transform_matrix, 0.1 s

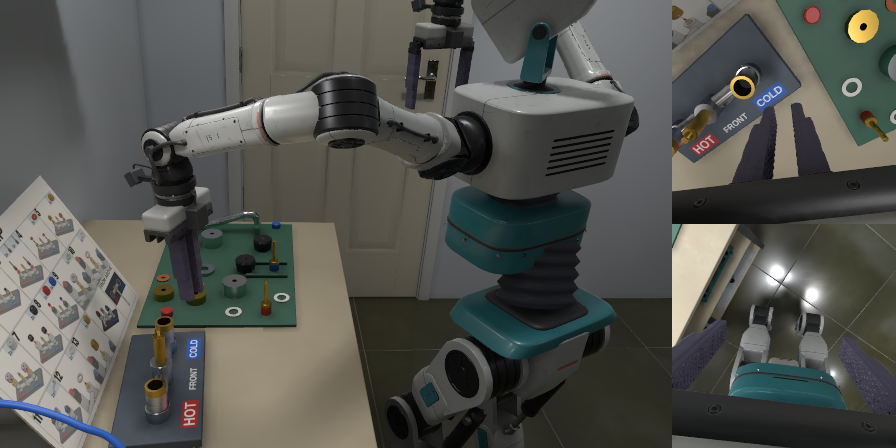R 302 40 361, 0 0 -100, 0 -100 0, 128. L 145 668 124, -9 -6 -99, 65 -76 -1, 18. Base. Camera -692 910 685, 76 -48 -45, -51 -86 6
right matrix: 1.000 0.000 -0.001 0.302 0.000 -1.000 0.000 0.040 -0.001 0.000 -1.000 0.361; gripper: 0.128
left matrix: 0.757 0.648 -0.086 0.145 0.645 -0.762 -0.063 0.668 -0.106 -0.008 -0.994 0.124; gripper: 0.018
base: 0.000 0.000 0.000

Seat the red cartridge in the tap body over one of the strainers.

right matrix: 1.000 0.000 0.000 0.302 0.000 -1.000 0.002 0.040 0.000 -0.002 -1.000 0.362
left matrix: 0.748 0.661 -0.053 0.155 0.660 -0.750 -0.046 0.608 -0.070 0.000 -0.998 0.128
